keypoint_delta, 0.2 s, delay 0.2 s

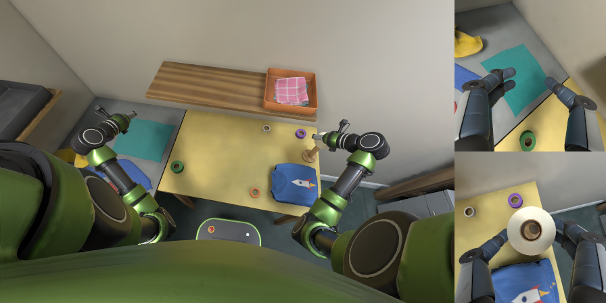R 444 678 406, 17 85 51, 95 0 -33, 64, tips 0 -39 145, 12 42 147, -12 41 147. L -440 599 453, -32 71 63, 77 -20 61, 47, tips 0 33 145, 12 -31 146, -12 -32 147. Base. Camera 869, 0 89 46, 100 0 0

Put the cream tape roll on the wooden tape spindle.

R507501503515500495487500505t500516497i500486498m500487498 L500500500t500500500i500500500m500500500 B500500500
